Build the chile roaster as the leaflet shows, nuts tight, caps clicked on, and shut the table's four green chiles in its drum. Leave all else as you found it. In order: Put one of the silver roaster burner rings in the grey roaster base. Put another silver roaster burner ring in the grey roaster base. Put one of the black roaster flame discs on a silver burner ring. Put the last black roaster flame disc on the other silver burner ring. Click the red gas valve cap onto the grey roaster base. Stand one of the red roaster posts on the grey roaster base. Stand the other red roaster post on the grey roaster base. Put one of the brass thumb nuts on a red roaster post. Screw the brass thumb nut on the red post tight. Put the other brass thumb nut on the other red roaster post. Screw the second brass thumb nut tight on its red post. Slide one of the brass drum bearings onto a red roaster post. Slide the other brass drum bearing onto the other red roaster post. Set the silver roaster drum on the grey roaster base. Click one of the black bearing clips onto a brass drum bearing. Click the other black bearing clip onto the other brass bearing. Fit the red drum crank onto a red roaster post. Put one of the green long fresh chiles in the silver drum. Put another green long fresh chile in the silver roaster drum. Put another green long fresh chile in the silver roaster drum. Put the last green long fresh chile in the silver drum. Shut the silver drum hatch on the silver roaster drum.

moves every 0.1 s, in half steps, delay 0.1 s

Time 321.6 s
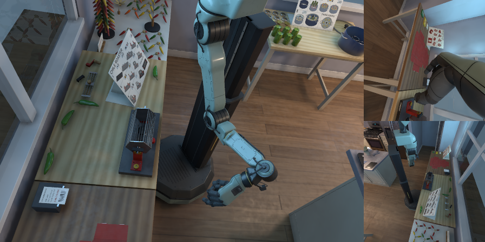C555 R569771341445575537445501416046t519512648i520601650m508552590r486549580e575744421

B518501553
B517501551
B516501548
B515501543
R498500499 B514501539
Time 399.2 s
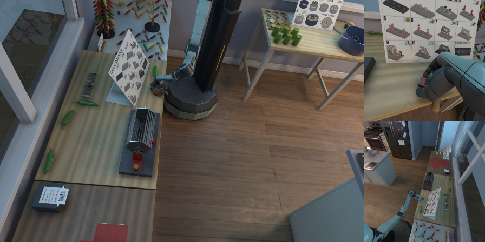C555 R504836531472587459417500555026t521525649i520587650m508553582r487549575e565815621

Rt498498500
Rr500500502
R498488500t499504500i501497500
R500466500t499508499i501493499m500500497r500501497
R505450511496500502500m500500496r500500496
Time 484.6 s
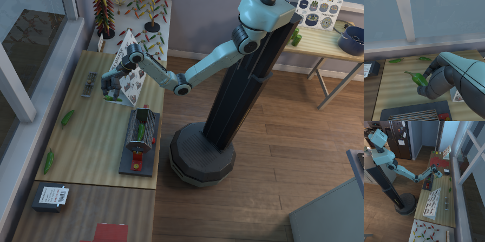C555 R447762453501584446415530544016t520533648i520579650m508555575r487552567e536765488

R580490465494478515500
R600488456490472518500i502490498
R610488452488468519500t502513497i502487497
R610492452487468516500t502515497i502485496
R592508464487472514500t502517496i502483495
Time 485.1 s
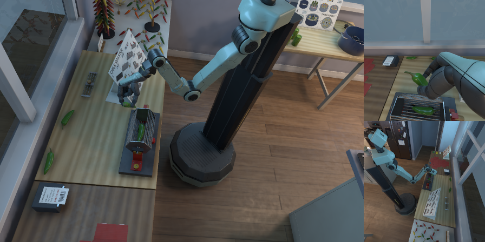C555 R472759442502580440404518521015t520533648i521579650m508555575r487552567e551776488

R566524474489476510500t502518495i503482494
R534538486t502520494i503480494
R509546495496496500500
R498550499498498499500t501517495i502483495
R499550502t501515496i502485496
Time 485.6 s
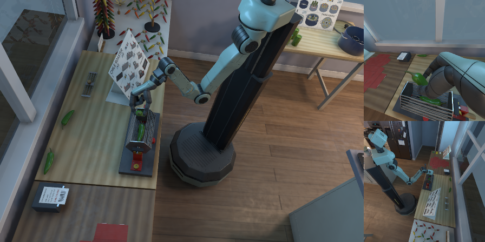C555 R484767436505576435401512507014t520534648i520579650m508555575r487552567e567785492

R502550501t501513497i502487497
R502550501t501508498i501491498
R500550500
R500550500
R500546500
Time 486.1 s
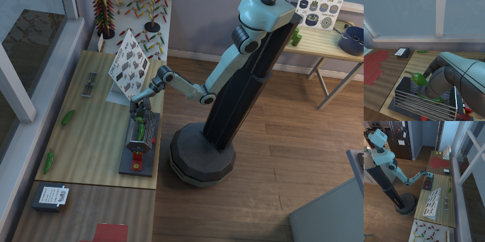C555 R484781437506576435401512506016t520533649i520579650m508555575r487552567e576788495

R500538500
R500522500
hold
hold
hold
hold
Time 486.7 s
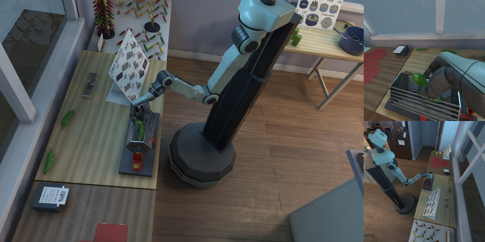C555 R484788436505576435401512506016t520533648i520579650m508555575r487552567e581790497

R500500500t500507499i501493499
R498500499t500502500i500498500
Rt500499500i500501500
hold
Rt500499500
R500500500i500501500
Rt501497500i500503500
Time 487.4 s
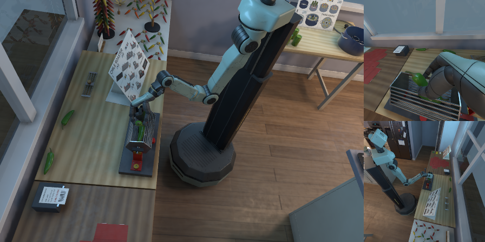C555 R484788436505576435401512506019t520530649i520581651m508555575r487552567e581790496

Rt500493499i499507499m500499504r500499504
Rt500493500i500507500m500499507r500497507
Rt499493500i499507500m500500507r500497509
Rt498493500i499507500m500500507r500498507
Ri499508500m500500506r500500505
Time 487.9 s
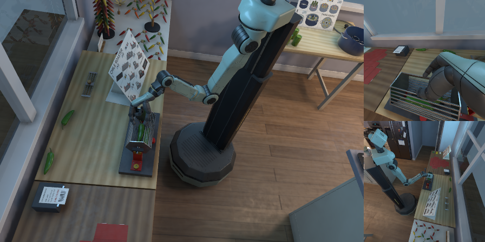C555 R484788436505576435401512506024t521527648i520585650m508554581r487549574e581790496

Rt498493501m500500503r500500503
R501484498t499498501i500501500m500499504
R502458496503498499500t500502500i500497500r500500501
R513444471512494498500
R529446432523488497500
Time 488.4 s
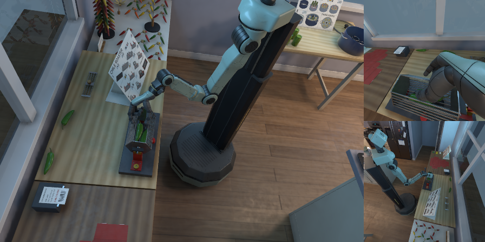C555 R484784436506576436401512506032t519521649i519591650m508553589r487548579e578789496

R541448406528484497500
R543450401529484497500
R538460418525486498500
R527470442516490498500
R515482470509494500500
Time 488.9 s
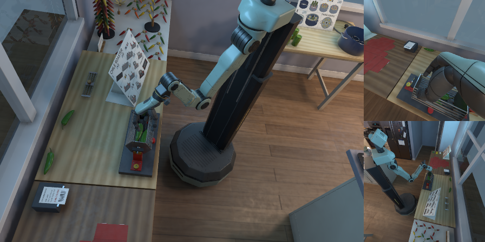C555 R494771415514589456401514497030t519522648i519590650m508552589r487548579e564781477

hold
hold
hold
B501500498
B503500493
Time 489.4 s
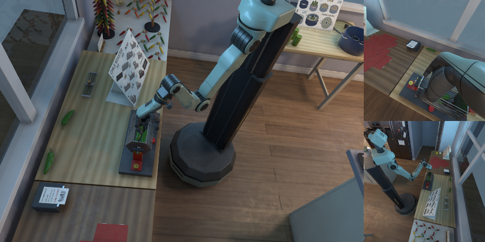C555 R496769412515591460401514495030t519522648i519590650m508552589r487548579e563779473

B506500486
R498500499 B510500479
B513500472
B515500466
R497500501 B517499460
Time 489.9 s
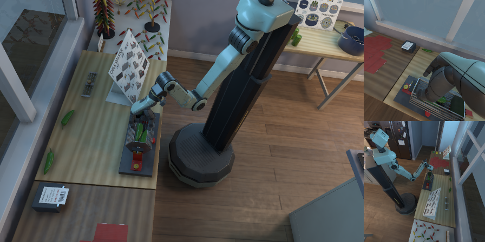C555 R486769417513591459401514501030t519522648i519590650m508552589r487548579e557779474

B520499455
B523499451
B525499447
R498502500 B526499442
B528498439
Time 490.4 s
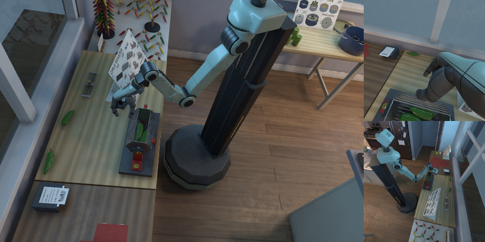C555 R464769433506591458402514516030t519522648i519589650m508552589r487548579e541779479

B529498436
B530498435
B530498434
B531498433
R500500502 B531498433
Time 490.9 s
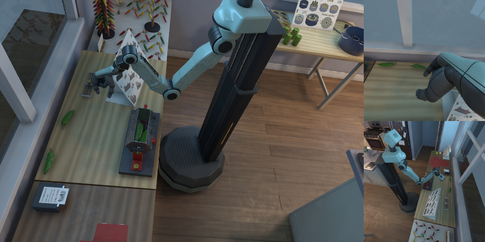C555 R435769464496591458409514540030t519522648i519590650m508552589r487548579e521779491

B531498433
B530498434
B530498436
B528498439
B527498442
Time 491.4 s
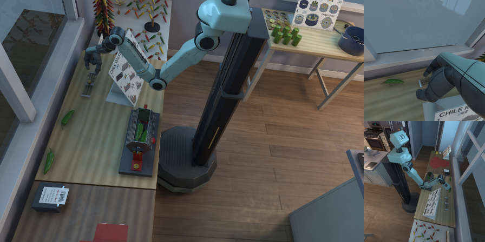C555 R412769508484591460424515563030t519522648i519590650m508552589r487548579e504779508

B525498446
B523499451
B521499456
R501498497 B519499459
B516499464
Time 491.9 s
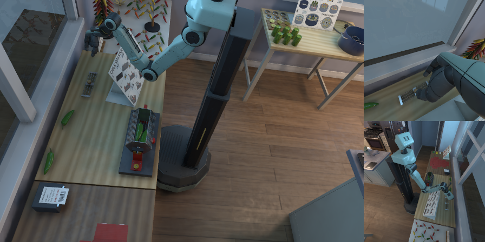C555 R403769542477590464438515577030t519522648i519590650m508552589r487548579e493779524

B513499471
B510499477
B508499483
R499500496 B505499490
R499500496
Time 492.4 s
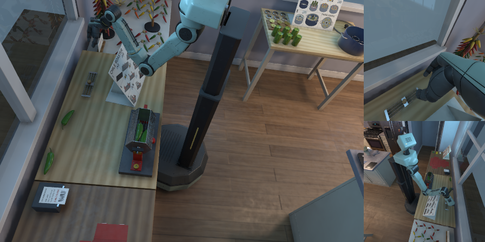C555 R402769560473590467447515583030t519522648i519590650m508552589r487548579e489779533

hold
hold
hold
hold
hold
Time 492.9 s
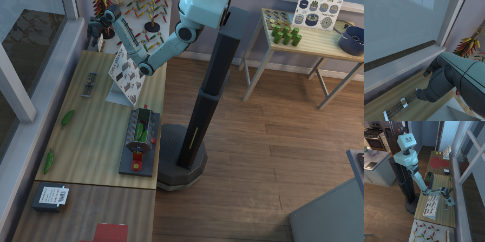C555 R402769561473591467447514584030t519522648i519589650m508552589r487548579e489779533

hold
R499500496 B500500500
R495510481503496498500
R488520461508492494500
R479534433513488488500
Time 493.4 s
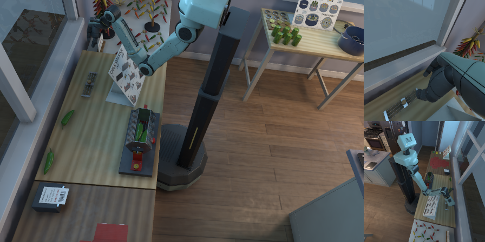C555 R401770559474591468446514583030t519522648i519589650m508552589r487548579e489779532

R474546409518482484500
R472554393521480484500
R471556386524478485500
R470556385525478486500
R470556385523478487500
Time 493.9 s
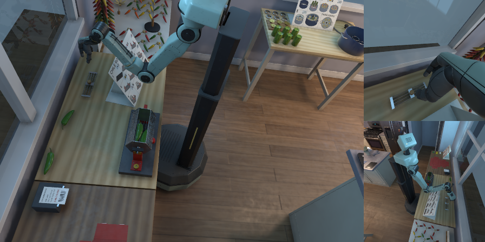C555 R395783535491598482435509575030t519522648i519589650m508552589r487548579e488781518

R472556383524478489500
R473556382526476488500
R478558381527476489500
R478558381527476492500
R480558382528476494500
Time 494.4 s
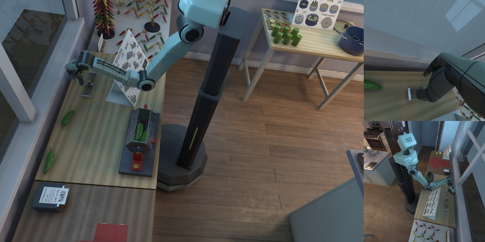C555 R388799504505600507420500561030t519522648i519589650m508552589r487548579e487780501

R481558382526474495500
R479554386525476496500
R477550390523478497500
R479546403522478499500
R478544419521478501500
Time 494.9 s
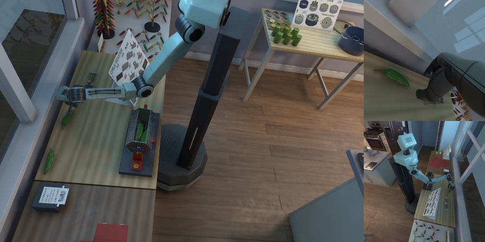C555 R382814473507594534409492540030t519522648i519589650m508552589r487548579e483774484

R480542435518480501500
R485538456516484501500
R489528478511488502500
R492516493504492502500
hold
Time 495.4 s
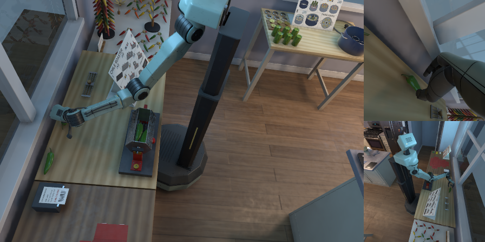C555 R378823458501586550404487523030t519522648i519589650m508552589r487548579e479766473

R500500503498500501500
hold
hold
hold
hold
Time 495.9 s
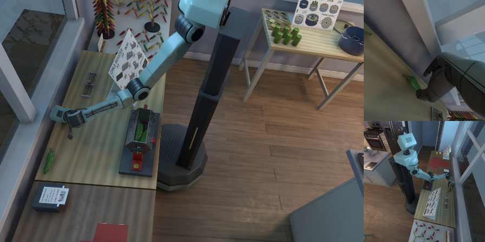C555 R377825458499586551403486521030t519522648i519589650m508552589r487548579e479767474

hold
R497518502500502500500
R492534503502506499500
R490538503
R488534501
R491532502
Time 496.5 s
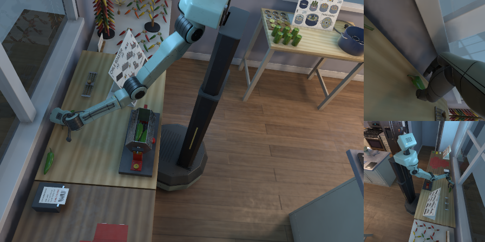C555 R375832458501585552404487524030t519522648i519589650m508552589r487548579e475762471

R494524502
R497514502
hold
R500504500t502501500
hold
Rt503502501
Rt504502501
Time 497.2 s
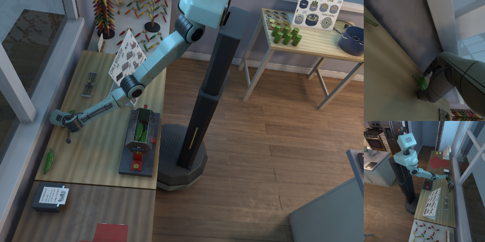C555 R374835458501586552404487523030t517522649i519589650m508552589r487548579e471758470

hold
Rt505502500
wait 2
Rt503505500i500497500
Rt502506500i500496500
Ri500496500
Rt502505500i501496500
Rt502505500i500496500
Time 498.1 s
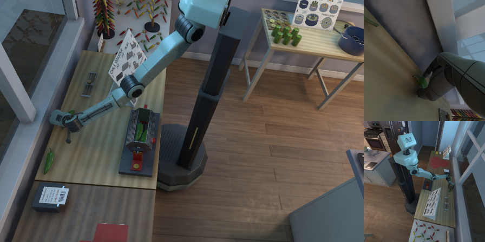C555 R374836458501586552404487523024t517526649i520586650m508552589r487548579e471758470

Rt502505500i500496500
Rt502505500i500496500
Rt502505500i501496500
Rt502505500i501496500
Rt502501500i500499500
Rt502508498i500493498m500500499r500500499
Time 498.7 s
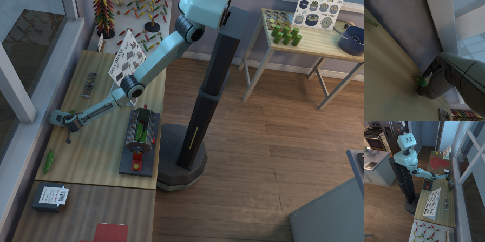C555 R374836458501586552404487523016t518531649i520580650m508552589r487548579e471758470

Rt503516496i502486496m500499496r500500496
Rt504521494i503481494
Rm500500496r500500496
R500492500i503482495m500500496r500500497
R500472500t503519495m500500496r500500497
R501456502498500504500t501512497i501488497m500500496r500501497
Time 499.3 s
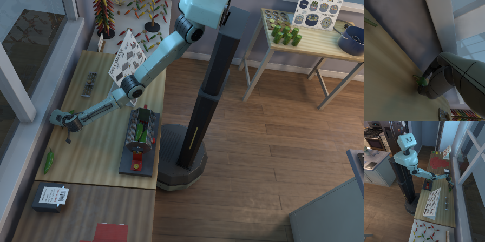C555 R374834459501586552404487523012t519534648i521578649m509552583r487549574e472759470

R506452505493502508500t501507498i501493498m500500496r500501497
R510456507490502510500t501509498i501490498m500500496r500501497
R510450517490506510500t501513497i502487497r500501497
R515434536486518505500t501516496i502485496m500501498
R517420552481526502500t502518495i503483495r500501498
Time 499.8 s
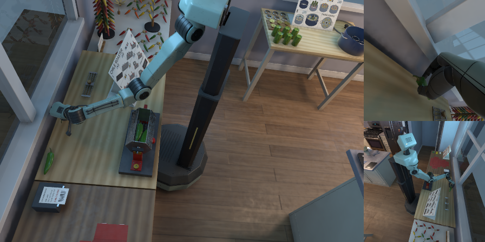C555 R376821461496589545406481528013t519534648i521578650m509552578r487550569e480769476

R516416574481528502500t502519494i503481494m500502499r500501499
R515418592484528502500t502519495m500501499
R513422603485528504500
R513428606485524504500
R513432610486522505500
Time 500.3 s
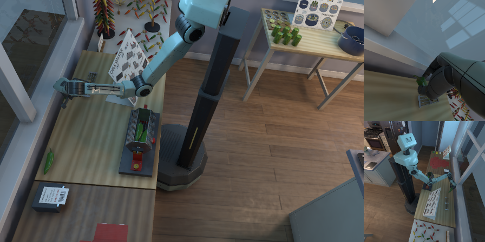C555 R381799483501596528417485554013t519534648i521578650m509554576r487551568e482774487

R513434613488524507500
R515434612488524507500
R515434612488522507500
R516436614488522507500
R516438614488522507500
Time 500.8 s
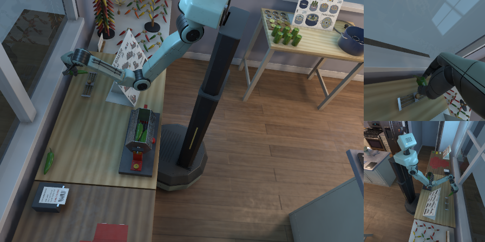C555 R385781513498599515431488571013t519534648i521578650m509554576r487551568e480776499

R517440612490520507500
R519440614490520507500
R519440614492520509500
R518444609492518509500t501515496i503484496
R517452595492516509500t501517495i503482495
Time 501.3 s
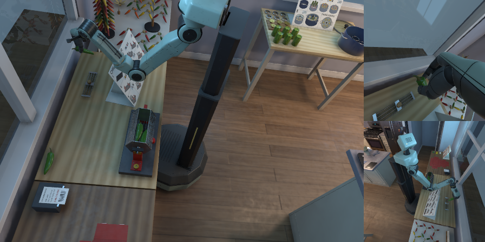C555 R390765543492600505446492584013t519534648i521578650m509554576r487551568e474773513

R513458580494514509500t501518495i503481494
R511470557496510505500t501515496i502484495
R507480535500506503500t502513497i502486496
R504490515501504502500t502511498i502488497
R501498504500502500500t501507498i501492498
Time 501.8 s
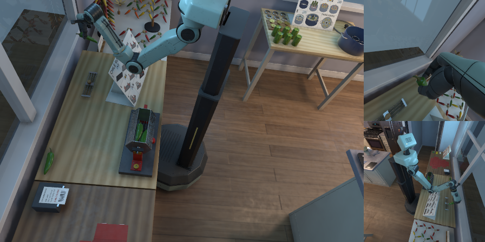C555 R392756560486599501455493589013t518534648i521578650m509554576r487551568e471769524

Rt501508498i501493498
hold
hold
B499500503
B497500507
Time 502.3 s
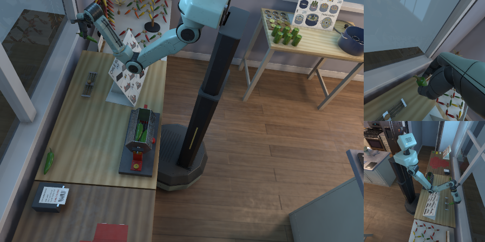C555 R392756560486599501455493589014t518533648i521579650m509554576r487551568e471769524

B495500513
B494500518
B492500523
R500500497 B490500527
B488500532
